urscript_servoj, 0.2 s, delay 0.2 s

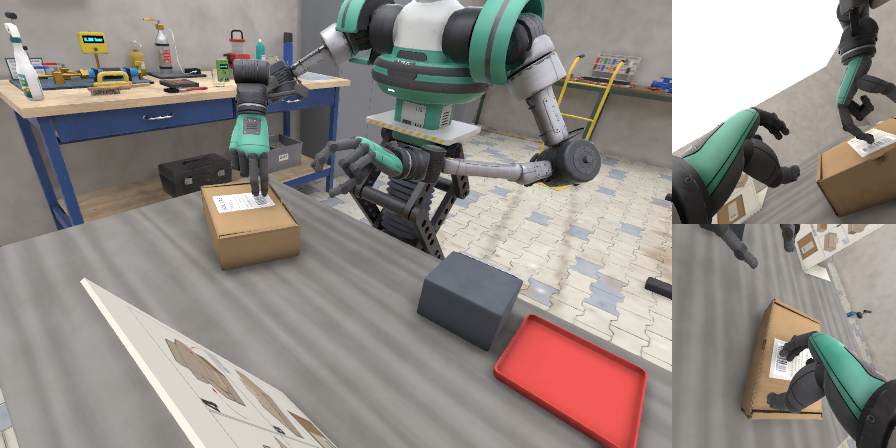R joints 54 29 -53 92 58 -76 -4, 509 -53 98, -10 -13 -99, 61 77 -17, 61, tips 15 9 125, 24 85 125, 7 85 126, -10 41 66, -21 39 59. L joints -7 41 -22 124 -61 -17 94, 486 128 159, 79 -31 -52, -50 15 -85, 51, tips 15 -14 124, 23 -80 126, 7 -80 125, -10 -40 66, -22 -39 60. Torso joints 327. Base. Camera 918 555 409, -64 -59 -49, -70 71 7
servoj([0.9348, 0.5047, -0.9306, 1.6132, 1.0039, -1.3350, -0.0641]) # right
rq_move(93) # right
set_thumb([0.015, 0.009, 0.125]) # right
set_index([0.024, 0.085, 0.125]) # right
set_middle([0.007, 0.085, 0.126]) # right
set_ring([-0.010, 0.041, 0.066]) # right
set_little([-0.021, 0.039, 0.059]) # right
servoj([-0.1291, 0.7081, -0.3824, 2.1620, -1.0702, -0.2965, 1.6357]) # left
rq_move(119) # left
set_thumb([0.015, -0.014, 0.124]) # left
set_index([0.023, -0.080, 0.126]) # left
set_middle([0.007, -0.080, 0.125]) # left
set_ring([-0.010, -0.040, 0.066]) # left
set_little([-0.022, -0.039, 0.060]) # left
set_torso([0.327])
set_base([0.000, 0.000, 0.0000])

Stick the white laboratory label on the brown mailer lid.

servoj([0.9035, 0.5073, -0.9441, 1.6209, 0.9833, -1.3093, -0.0577]) # right
set_index([0.023, 0.085, 0.125]) # right
set_middle([0.006, 0.085, 0.125]) # right
set_little([-0.022, 0.040, 0.059]) # right
servoj([-0.1256, 0.7067, -0.3849, 2.1584, -1.0691, -0.2969, 1.6345]) # left
rq_move(118) # left
set_thumb([0.015, -0.013, 0.124]) # left
set_little([-0.021, -0.039, 0.060]) # left
set_base([0.000, 0.000, -0.0002])
